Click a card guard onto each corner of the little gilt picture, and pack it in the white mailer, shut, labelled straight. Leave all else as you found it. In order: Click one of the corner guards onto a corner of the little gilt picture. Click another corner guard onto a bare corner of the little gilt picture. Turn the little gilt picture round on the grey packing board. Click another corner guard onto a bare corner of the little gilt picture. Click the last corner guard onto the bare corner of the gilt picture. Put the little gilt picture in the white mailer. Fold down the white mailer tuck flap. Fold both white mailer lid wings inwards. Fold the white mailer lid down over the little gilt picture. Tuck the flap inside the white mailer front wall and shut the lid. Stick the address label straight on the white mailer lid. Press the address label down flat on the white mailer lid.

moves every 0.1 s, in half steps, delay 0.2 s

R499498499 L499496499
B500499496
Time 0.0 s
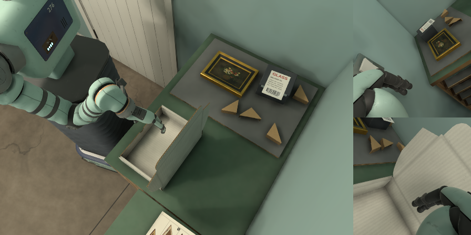C564 R467692337500600500595500469080t513490603i518589604m503590605e396702351 L460654491500600500405500531081t513510603i518411604m503411605e390651537

L497498497 B502497486
B503494472
L500496494 B504491459
B505489448
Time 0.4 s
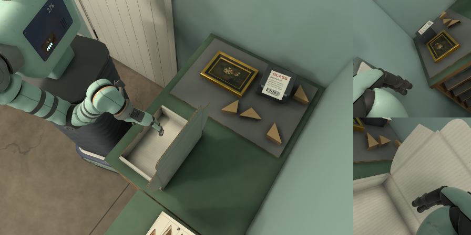C564 R464692332500600500593500464080t513490603i518589604m503590605e394702349 L463654487500600499406500535081t513510603i518411604m503411605e396650535

B507487440
B507485433
B507484429
B507484428
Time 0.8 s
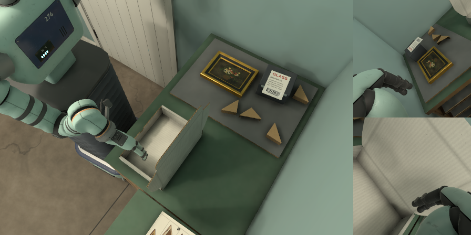C564 R449693310500600500585500448080t513490603i518589604m503590605e383702340 L477654462500600500414500552081t513510603i518411604m503411605e419650523

B507485430
B506486435
B506487442
B505489451
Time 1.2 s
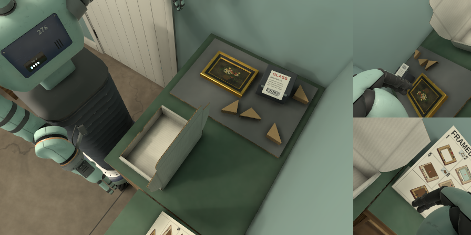C564 R427693289500600500572500431080t513490603i518589604m503590605e369702332 L486654431500600500428500569081t513510603i518411604m503411605e443650503

B504492463
B503495477
B501498490
hold
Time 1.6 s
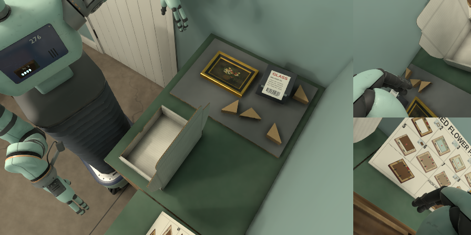C564 R413693279500600500564500423080t513490603i518589604m503590605e360702329 L489654413500600500436500577081t513510603i518411604m503411605e454651490

hold
hold
hold
hold
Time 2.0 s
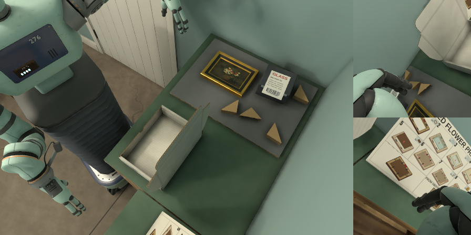C564 R413692280500600500563500423080t513490603i518589604m503590605e360702329 L489654414500600500437500577081t513510603i518411604m503411605e455651490

hold
hold
hold
R501492504494482494500e466506472 L525514488t500498501i500502501m500502500
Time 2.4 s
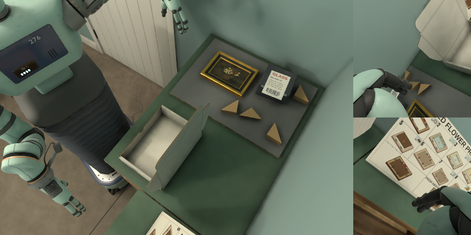C564 R412693279500600500563500423080t513490603i518589604m503590605e360702329 L489654413500600500437500577081t513510603i518411604m503411605e455650490

R507488507487462487500e428508439 L555530472t500495501i500505501m500505500
R511488508486448480500e400502417 L574542458500498500500t500496501
R511488511488440478500e397492422 L584552448t500496500i500504500m500505500
R510486513490436476500 L584560442500498497500t500492501i500504501m500502500
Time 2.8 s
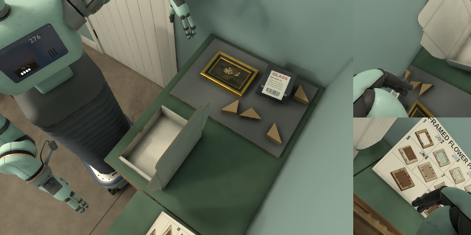C564 R415691281509599493580488441080t513490603i518589604m503590605e347703318 L500661408499600500436500577079t513506604i518416605m503414605e461653485

R510484513490438473500 L580564441500496497500t500498500i500501500m500502500
R509486508493448476500 L575568439e547532443
R506488506498462482500 L571570438500498497500e543540438
R503492503500478489500 L571570435500498497500e538544431
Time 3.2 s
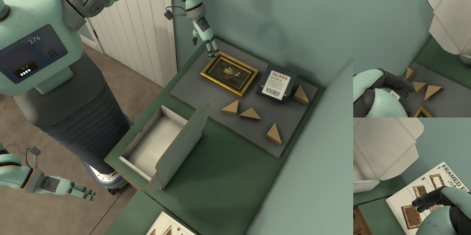C564 R418688283529595494594470482080t513490603i518589604m503590605e334701310 L518675395499600500435499576072t513502605i518418606m503417605e473658474

L574566435499496496500
L575566437
L577564441
L580560441499498499500
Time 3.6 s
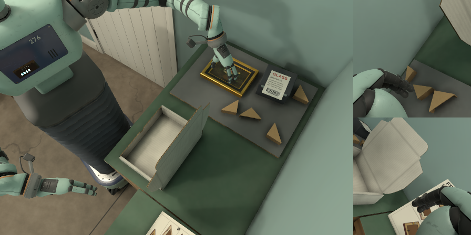C564 R419687283534594497594466491080t513490603i518589604m503590605e333701310 L535691381499600500433499574073t513503604i518418605m503417605e481666458

L582558438499496499500
L585552438
L581548439500498497500
L557546455
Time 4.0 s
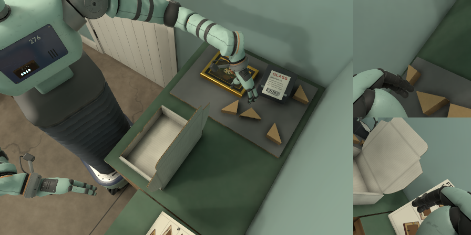C564 R419687284534594497594466491080t513490603i518589604m503590605e333701310 L554705368498600500432499573073t513503604i518418605m504417605e488671436

L531544474500498494500
L511526491
hold
hold
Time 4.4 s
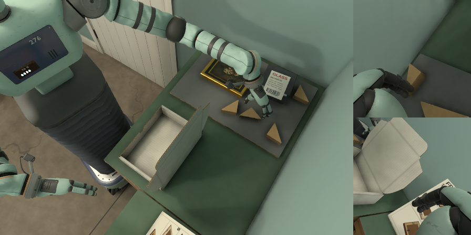C564 R419687283534594497594466491080t513490603i518589604m503590605e332701310 L563714361500600500431500573073t513503604i518418605m504417605e489671423

hold
hold
hold
R496496501 L497494500
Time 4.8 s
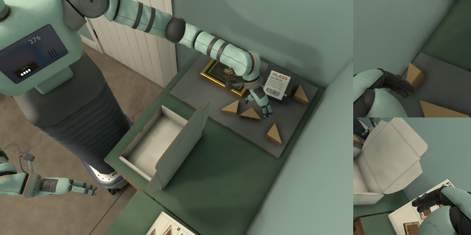C564 R419687284534594497594466491080t513490603i518589604m503590605e333701310 L563714361500600500431500573073t513503604i518418605m504417605e489671423

L497492500
hold
hold
hold
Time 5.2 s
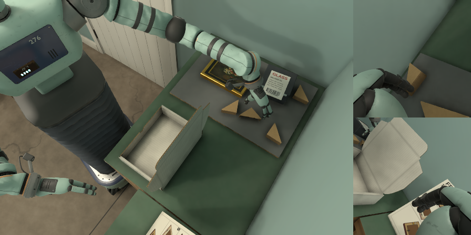C564 R419687284534594497593466491080t513490603i518589604m503590605e332701310 L563714361500600500431500573073t513503604i518418605m504417605e489671423

R496496499
L497494500e500508494
R497496500 Le500512497
Re507510484 Le504514501
Re505512480 L497494500e507514504
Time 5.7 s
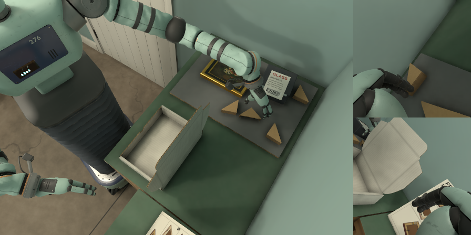C564 R419687284534594497594466491080t513490603i518589604m503590605e333701309 L563714361500600500431500573073t513503604i518418605m504417605e489673423

R497496500e507516476 Le507518504
Re511516472 L497492500e509522506
Re509518467 Le511524505
R496494501e511518463 Le511526505
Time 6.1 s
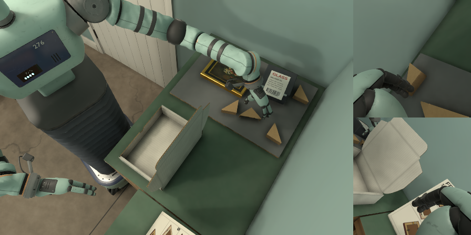C564 R419687283534594497594466491080t513490603i518589604m503590605e334705304 L563714361501600500431500573073t513503604i518418605m504417605e491677424

Re513518460 Le511528505
Re513518457 Le513528504
Re512516456 Le514528505
Re512514453 Le514526503
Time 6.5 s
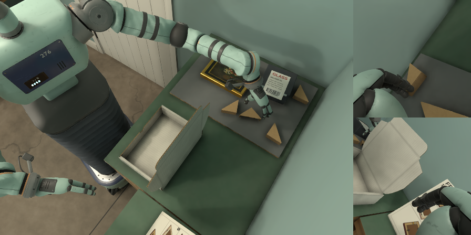C564 R419687284534594497594466491080t513490603i518589604m503590605e336709295 L563714361501600500431500573073t513503604i518418605m504417605e493683426

Re512512453 Le514526503
Re512510453 Le514526503
R499496501e512508453 Le516526501
Re512506453 Le516526501
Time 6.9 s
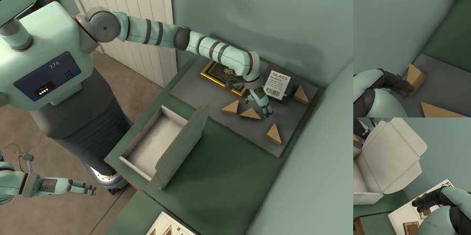C564 R419687284534594497594466491080t513490603i518589604m503590605e339712285 L563714361501600500431500573073t513503604i518418605m504417605e496689427

Re512504453 L497496503e516524501
Re511504460 Le514522500
R497498500e509502467 L497496500e511518497
Re507502473 Le511514497
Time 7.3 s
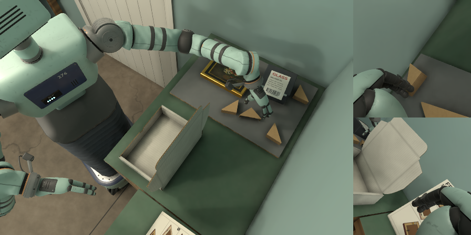C564 R419687284534594497594466491080t513490603i518589604m503590605e341712275 L563714361501600500431500573073t513503604i518418605m504417605e500695428

R496500501e507504479 Le510512496
Re505504486
L499498501
hold
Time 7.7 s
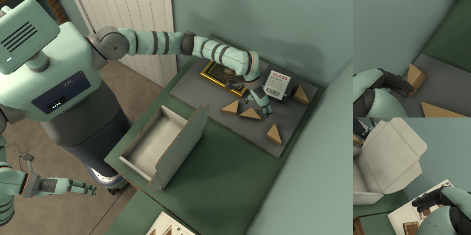C564 R419687284534594497594466491080t513490603i518589604m503590605e342712269 L563714361501600500431500573073t513503604i518418605m504417605e502697429

L496500501
hold
hold
hold
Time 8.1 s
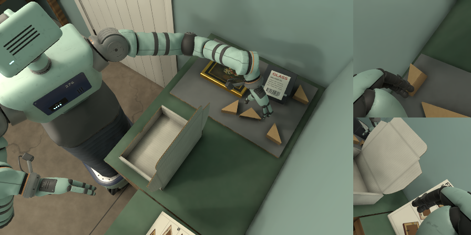C564 R419687284534594497593466491080t513490603i518589604m503590605e342712269 L563714361501600500431500573073t513503604i518418605m504417605e501697429

hold
L500514500t500494500i500505500m500506500
L501532499500498503500t500489500i500511500m500511500
L500534500t500497500i500502500m500501500
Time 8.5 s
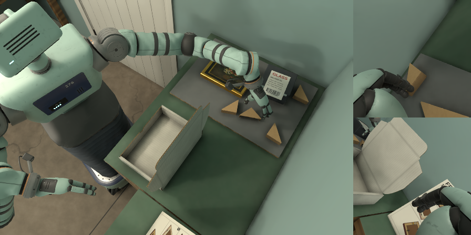C564 R419687284534594497593466491080t513490603i518589604m503590605e342712269 L563714361501600500431500573073t513503604i518418605m504418605e501698429

L497526500500500500500t500497500i500501500m500501500
L497516500t500497500i500503500m500504500
L497508500i500504500m500505500
Li500504500m500505500
